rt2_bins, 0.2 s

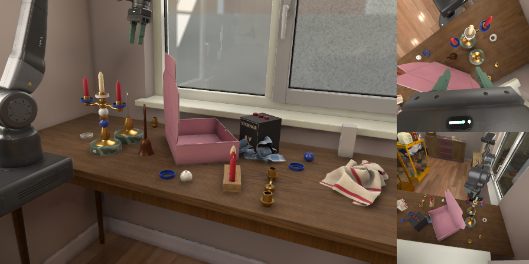R 522 -157 1307, -18 9 -98, 46 89 0, 61. Base. Camera -610 -956 1373, 86 40 -31, 42 -91 2

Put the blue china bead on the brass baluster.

0 128 127 128 128 128 128 114 128 103 128
